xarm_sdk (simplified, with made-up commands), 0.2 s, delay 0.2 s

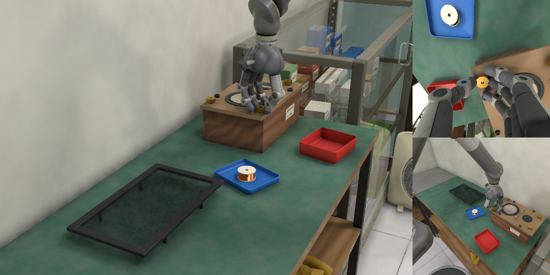R 571 -195 147, 3 -2 -100, 82 -57 3, 24, tips 0 -22 176, 30 14 176, 0 25 178, -30 14 176. Base. Camera 378 1218 683, 22 -88 -41, -97 -24 -1
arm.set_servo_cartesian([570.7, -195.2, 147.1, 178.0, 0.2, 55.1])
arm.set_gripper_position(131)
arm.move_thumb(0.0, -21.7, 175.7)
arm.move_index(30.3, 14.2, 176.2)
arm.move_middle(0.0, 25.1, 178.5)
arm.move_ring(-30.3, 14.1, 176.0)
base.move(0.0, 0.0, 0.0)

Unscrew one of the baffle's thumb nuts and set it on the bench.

arm.set_servo_cartesian([571.7, -196.4, 146.3, 177.9, 0.1, 105.1])
arm.set_gripper_position(46)
arm.move_thumb(0.0, -14.5, 172.9)
arm.move_index(30.3, 15.3, 176.6)
arm.move_middle(0.0, 14.0, 175.5)
arm.move_ring(-30.3, 15.2, 176.8)
base.move(0.1, 0.0, 0.0)
